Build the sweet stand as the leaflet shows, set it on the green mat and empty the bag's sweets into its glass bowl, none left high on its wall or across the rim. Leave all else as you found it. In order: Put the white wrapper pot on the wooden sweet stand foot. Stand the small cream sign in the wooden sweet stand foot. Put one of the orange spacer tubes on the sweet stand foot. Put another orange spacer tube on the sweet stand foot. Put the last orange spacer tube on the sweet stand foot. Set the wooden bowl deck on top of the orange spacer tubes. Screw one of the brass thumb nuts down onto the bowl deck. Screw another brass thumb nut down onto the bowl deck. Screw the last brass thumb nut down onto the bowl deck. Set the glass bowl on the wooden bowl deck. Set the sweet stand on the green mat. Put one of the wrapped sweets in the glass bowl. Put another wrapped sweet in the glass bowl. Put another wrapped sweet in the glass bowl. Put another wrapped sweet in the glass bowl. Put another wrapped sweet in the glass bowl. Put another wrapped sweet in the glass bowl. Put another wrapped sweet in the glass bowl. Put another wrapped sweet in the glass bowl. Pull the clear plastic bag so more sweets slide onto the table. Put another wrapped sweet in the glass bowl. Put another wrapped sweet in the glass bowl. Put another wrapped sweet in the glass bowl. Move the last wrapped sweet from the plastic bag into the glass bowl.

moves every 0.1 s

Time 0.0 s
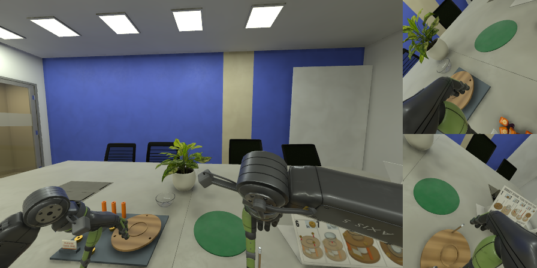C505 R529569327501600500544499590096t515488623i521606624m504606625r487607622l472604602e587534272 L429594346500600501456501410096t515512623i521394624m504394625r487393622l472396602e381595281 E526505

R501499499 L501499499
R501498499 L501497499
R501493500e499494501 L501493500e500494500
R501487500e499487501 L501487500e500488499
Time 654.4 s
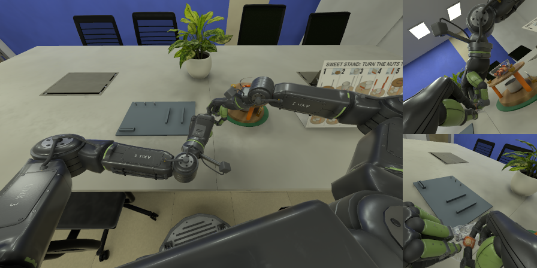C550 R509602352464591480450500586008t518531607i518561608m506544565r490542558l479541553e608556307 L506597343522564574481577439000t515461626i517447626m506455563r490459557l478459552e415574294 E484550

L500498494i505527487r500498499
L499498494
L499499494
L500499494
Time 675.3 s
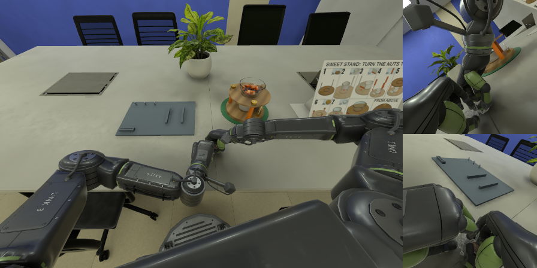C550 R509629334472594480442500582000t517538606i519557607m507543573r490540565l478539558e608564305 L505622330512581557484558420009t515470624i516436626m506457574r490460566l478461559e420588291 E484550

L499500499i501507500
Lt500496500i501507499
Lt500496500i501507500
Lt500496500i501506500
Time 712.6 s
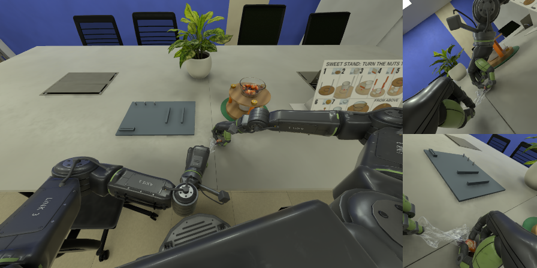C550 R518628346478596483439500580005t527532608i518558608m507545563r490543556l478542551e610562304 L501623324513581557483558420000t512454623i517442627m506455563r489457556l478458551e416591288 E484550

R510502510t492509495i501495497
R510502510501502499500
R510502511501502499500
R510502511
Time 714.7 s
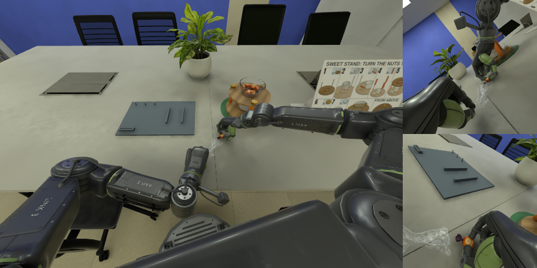C550 R523627352477596485445500583005t520533608i518560609m507545563r490543556l478542551e611561302 L500623323512582556483557420000t512454623i517443627m506455563r489457556l478458551e415591287 E484550

Rm500500502r499499502l501499501
Rt499504498m500499503l501499502 L499499499
Rm500499504r500499503l501499503
hold
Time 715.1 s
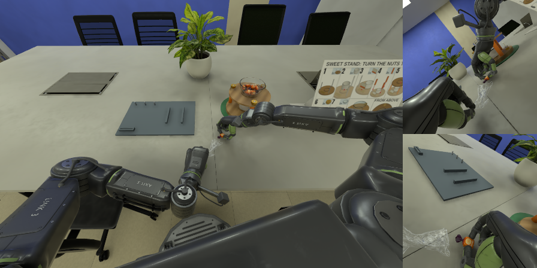C550 R523626353477596485445500583005t519532607i518561609m507544566r490542558l479541553e611561302 L500623323512582556483557420000t512454623i517443627m506455563r489457556l478458551e415591287 E484550

R499495499e500494500 L499495499e501495501
R499487499e500487500 L499487499e501488501
R499479499e500481500 L500479499e501482501
R500474499e501479499 L500474499e501479501
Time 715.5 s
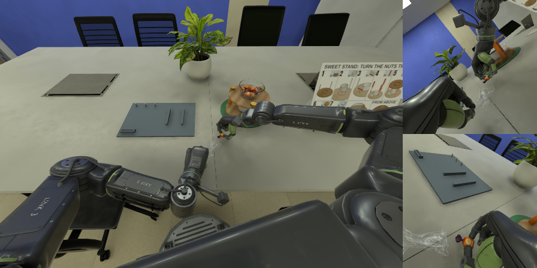C550 R523625353477596485445500583005t519532607i518561609m507544567r490542560l479541554e611560302 L500622323512582556483558420000t512454623i517443627m506455563r489457556l478458551e415590287 E484550

R500475499e501479499 L499475499e500478501
R500478499e500480500 L499478499e500480500
R499480499e500481500 L499480499e501481500
R499480499e500481500 L500481499e501481500
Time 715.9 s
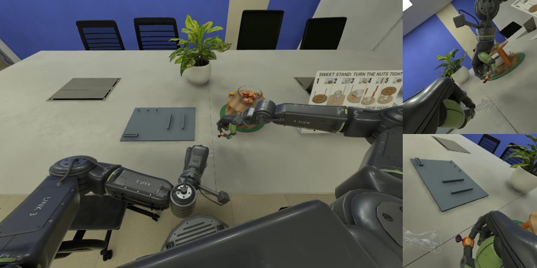C550 R523624353477596485445500583005t519532607i518561609m507544567r490542560l479541554e612560302 L500621323512582556483557420000t512454623i517443627m506455563r489457556l478458551e415590288 E484550

R499480498e500480500 L500481499e501480500
R499478499e500479500 L499479499e501479500
R500479499e500480500 L499479499e500480500
R500484499e499481501 L499484499e501482499
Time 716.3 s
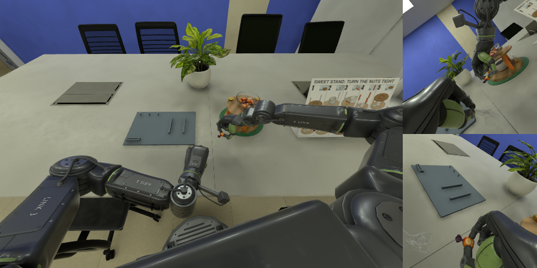C550 R523624352477596485445500583005t519532607i518561609m507544567r490542560l479541554e612560302 L500621323512582556483557420000t512454623i517443627m506455563r489457556l478458551e415590288 E484550

R499492499e499488501 L500492499e501489499
hold
hold
hold
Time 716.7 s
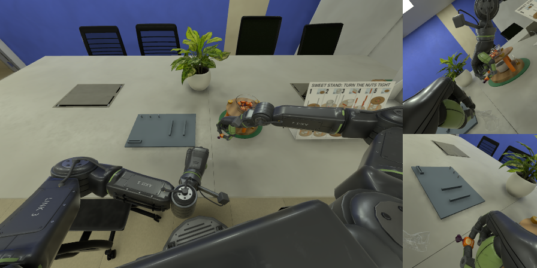C550 R523627352477596485445500583005t519532607i518561609m507544567r490542560l479541554e611561302 L500623323512582556483557420000t512454623i517443627m506455563r489457556l478458551e415590287 E484550

R500497498
L499498499
L498498499
R499492499 L490499500498500501500
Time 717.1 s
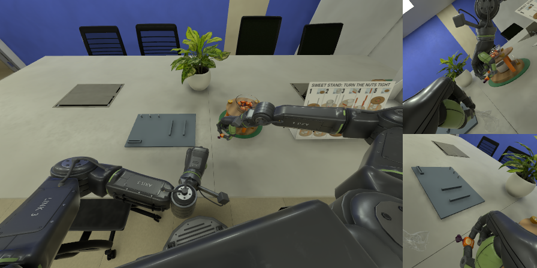C550 R523626352477596485445500583005t519532607i518561609m507544567r490542560l479541554e611560302 L500623323512582556483557420000t512454623i517443627m506455563r489457556l478458551e415590287 E484550

R499483500 L478500503495500501500
R500476501500502499500 L467501505492501502500e467482491
R501474502501503498500 L461502506490501502500e462475489
R507472510502505497500 L459502507488501503500
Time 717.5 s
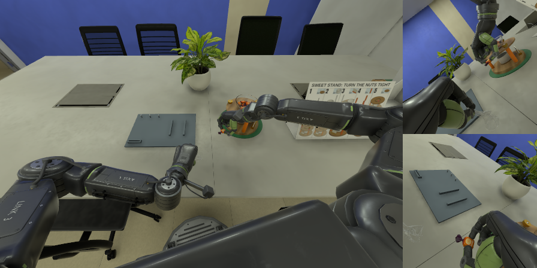C550 R524618353478597486447500585005t519532607i518561609m507544567r490542560l479541554e612558301 L488624325510588547481548414000t512454623i517443627m506455563r489457556l478458551e402584283 E484550

R516471520502508496500 L458502507487501503500
R522474529502510496500 L458502507487501503500
R525481533502511495500 L458502507487501503500e470470481
R526486535503512494500 L458503506488501503500e474470481
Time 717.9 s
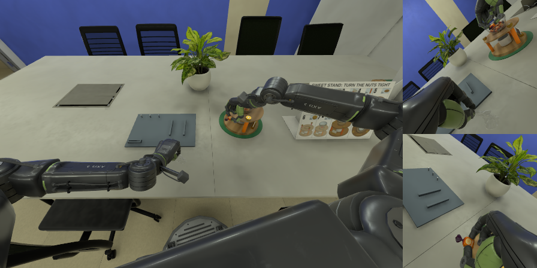C550 R533608365482598492459500591005t519532607i518561609m507544567r490542560l479541554e613555301 L470625327506596529478530407000t512455623i517443627m506455563r489457556l478458551e387572275 E484550

R527491536503512494500 L460506503489500503500e477477480
R527493536503512494500 L468515494490500503500e484489483
R528495536502512493500 L477524485490501503500e490496488
R527496536502511493500 L487529479489501503500
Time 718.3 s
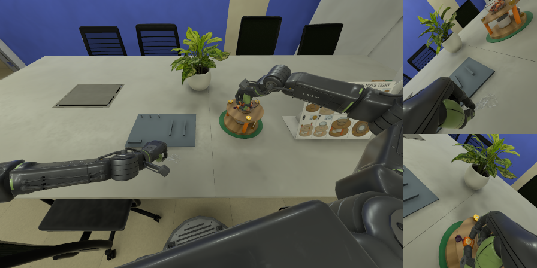C550 R545605381490599497476500597005t519532607i518561609m507544567r490542560l479541554e610554304 L456632325503599513477514404000t512455623i517444627m506455563r489457556l478458551e380566268 E484550

R528496537502511494500 L495530476488501503500
R526496535501510494500 L499526473491500502500
R523496531501508495500 L499520473495500501500
R517493523501506496500 L498513475
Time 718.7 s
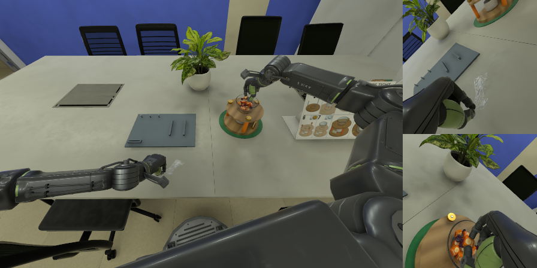C550 R555604395497600499489501599005t519532607i518561609m507544567r490542560l479541554e605553310 L454643315500600501476501403000t511455623i517444627m506455563r489457556l478458551e380570266 E484550

R512491515501505497500t500505498m500500501 L499508479
R506492508 L499505487
Rt500504498
hold
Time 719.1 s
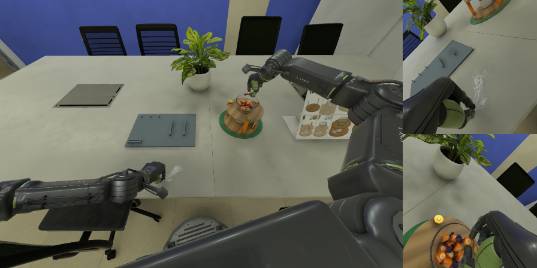C550 R560602401500600500495500600005t519532607i518561609m507544568r490542560l479541554e603553312 L454647308500600500476500403000t511455623i517444627m506455563r489457556l478458551e379573263 E484550

Rr500500501 L500499499
Le501497503
R501505498
R504513498
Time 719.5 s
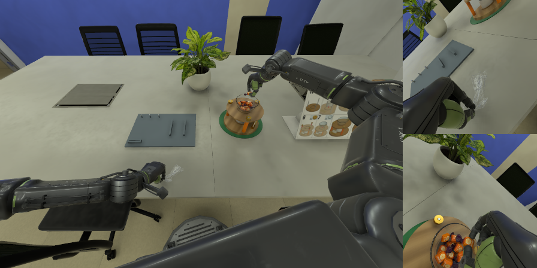C550 R561602401500600500494500600005t519532607i518561609m507544568r490542560l479541554e603553312 L454646308500600500476500403000t511455623i517444627m506455563r489457556l478458551e379572264 E484550

R504519499
R503520499
R501518499e499503501
R500514498
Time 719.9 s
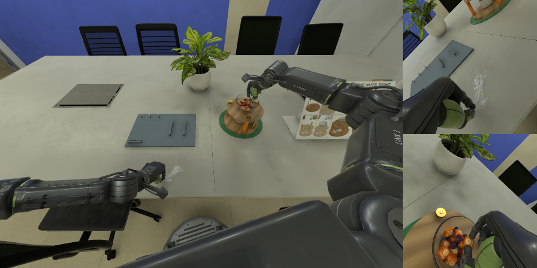C550 R562611401500600500494500600005t519532607i518561609m507544568r490542561l479541554e603556311 L454646308500600500476500403000t511455623i517444627m506455563r489457556l478458551e379572264 E484550

R499507499
R499503498
hold
hold
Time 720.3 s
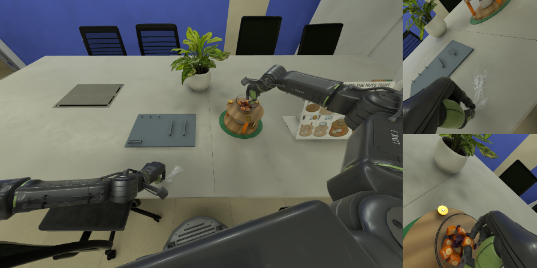C550 R562614401500600500494500600005t519532607i518561609m507544568r490542561l479541554e603556312 L454647308500600500476500403000t511455623i517444627m506455563r489457556l478458551e379572264 E484550

R500498499t500504499i501496498
Rt500501499i500498499 Lt506481491i505529486m500500502r500501501l501501501
Rt500499500i500501500 Lt504501498i500507496m500501506r500502504l501502503
Rt500497501i500503500 Lt504519501i499488499m500503508r500501506l501503506
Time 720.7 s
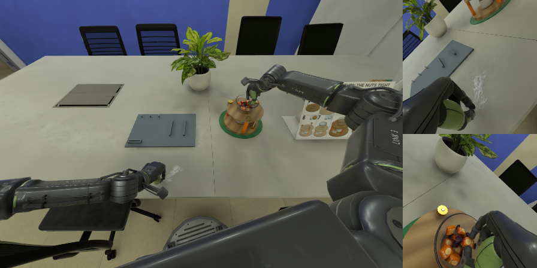C550 R562614401500600500494500600006t519531607i518561609m507544568r490542561l479541554e603556312 L454647308500600500476500403000t511457622i516445626m506456567r490459558l479460553e379572264 E484550

Rt500495501i500505500 Lt504523502i498481500m500502506r500502508l501502507
Ri499506499m500500501r500500501l500500501 Lt503523502i499481500m500500502l500501505
Rt499498499i499503500m500500503r500500502l500500502 Lt500510501i499492500m500500502
Rt499500498i500501499m500500505 Lt500502500i500500499m500500502r500500502l500500501
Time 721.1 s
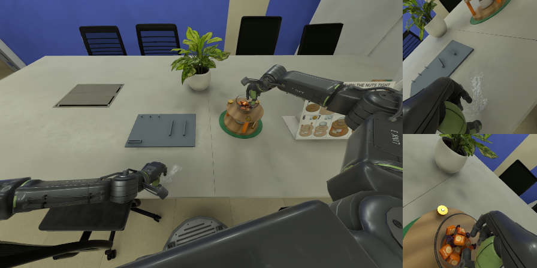C550 R562614401500600500495500600013t518527608i517567608m507544570r490542562l479540556e603556312 L454647308500600500476500403022t515480624i515427626m506457571r490460565l478461559e379572264 E484550

Rr500500502l500500502 Lm500499504
Rt499500499i500500499m500500503r500500502 Lm500499502
R499498499l500500502 L499497499
R499489499r500500502 L499489499m500500501
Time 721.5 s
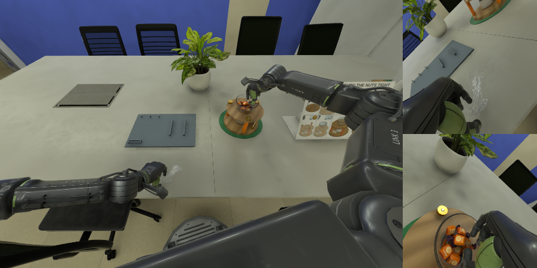C550 R562614401500600500495500600012t517528606i517566607m507544574r490542564l478540558e603556312 L454646308500600500476500403020t515478624i515428625m506457574r490460566l479461559e379572264 E484550

R500476499l500499501 L499479500
R504467492r500499501 L498468501
R510463484r500499501l500499501 L496460504
R517465476 L494457507e495467499
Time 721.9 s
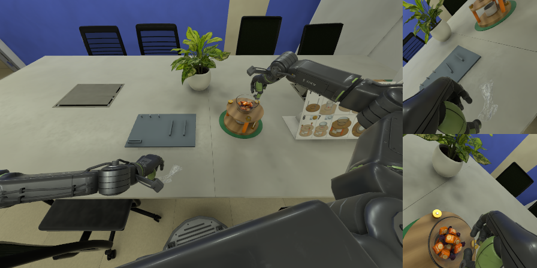C550 R565600397500600500494500600012t517528606i517567607m507544574r490541565l478539559e606553308 L453632309500600500476500403020t515478624i515428625m506457574r490460566l479461559e377565263 E484550

R522470470l501500501 L493457509
R523474468 L492459510
R522476470500500500500 L492462509
R519479474 L493467508
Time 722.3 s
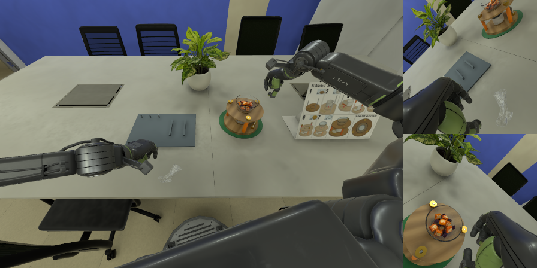C550 R575590385500600501495499600013t517528606i517567607m507544574r490540566l479539560e616551297 L450615314500600500476500403020t515478624i515428625m506457574r490460566l479461559e375552261 E484550

R515483478 L494473507
R508489486 L496483504
L498493501
hold
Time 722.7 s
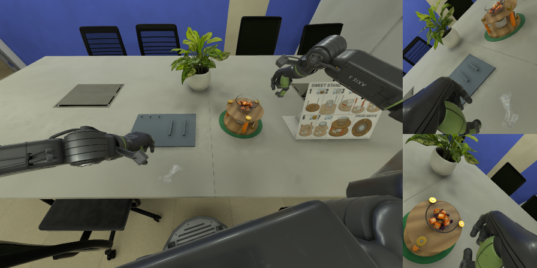C550 R578586380500600500495500600012t517528606i517567607m507544574r490540566l479539560e619551291 L449609316500600500476500403020t515478624i515428625m506457574r490460566l479461559e374548260 E484550

hold
hold
R500498498
hold
hold
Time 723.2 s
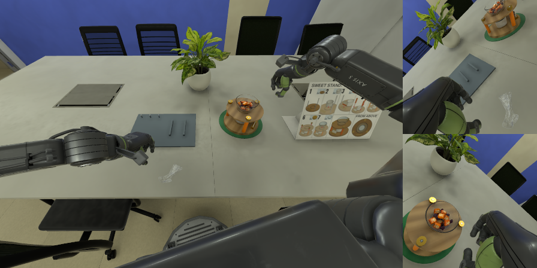C550 R578586380500600500495500600012t517528606i517567607m507544574r490540566l479539560e619551291 L449609315500600500476500403020t515478624i515428625m506457574r490460566l479461559e374548260 E484550

L499500499
hold
hold
hold
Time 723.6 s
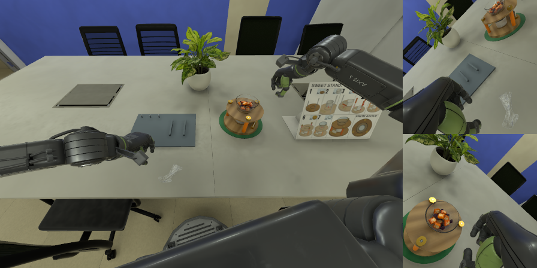C550 R578586380500600500495500600012t517528606i517567607m507544574r490540566l479539560e619551291 L449609315500600500476500403020t515478624i515428625m506457574r490460566l479461559e374548260 E484550

hold
hold
hold
hold
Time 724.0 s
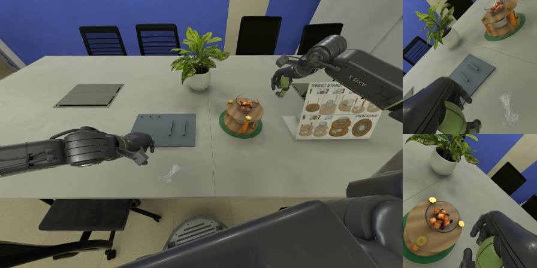C550 R578586380500600500495500600012t517528606i517567607m507544574r490540566l479539560e619551291 L449609315500600500476500403020t515478624i515428625m506457574r490460566l479461559e374548260 E484550

done
